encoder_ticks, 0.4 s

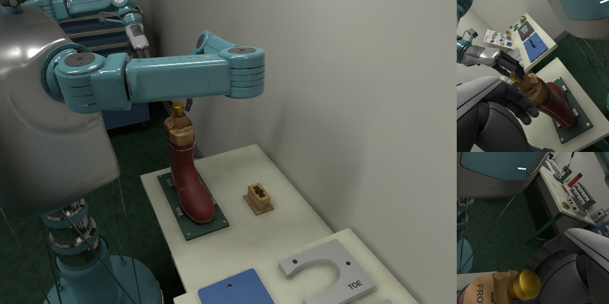R joints 97 45 -103 108 121 -58 -62, 376 -116 345, -1 0 -100, -37 93 0, 45, tips 15 17 124, 21 77 126, 4 77 125. L joints 77 41 -69 100 107 -76 -50, 421 110 382, 1 0 -100, 26 97 0, 48, tips 15 -16 125, 21 -79 125, 4 -78 125. Torso joints 378. Base. Camera -256 -856 924, 60 51 -62, 65 -76 1
3151,2565,875,3277,3427,1393,1343,45,15,17,124,21,77,126,4,77,125,2926,2516,1260,3190,3260,1180,1480,48,15,-16,125,21,-79,125,4,-78,125,378,0,0,2048

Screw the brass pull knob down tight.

3113,2384,924,3085,3478,1047,880,46,15,17,124,21,77,126,4,77,125,2924,2516,1259,3189,3260,1181,1479,48,15,-15,124,21,-79,125,4,-78,125,379,0,0,2048
